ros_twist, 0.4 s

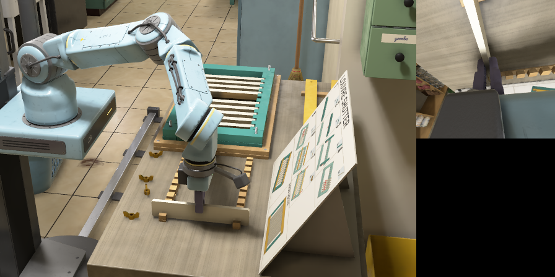R 565 -423 44, 0 0 -100, 0 100 0, 7. Base. Camera 752 -1459 773, -14 87 -47, 99 16 0

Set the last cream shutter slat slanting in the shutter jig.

twist: {linear: {x: -0.002, y: 0.040, z: 0.118}, angular: {x: 0.06, y: 0.00, z: 0.00}}
gripper: {position: 0.000}
cmd_vel: {linear: {x: 0.000, y: 0.000}, angular: {z: 0.000}}
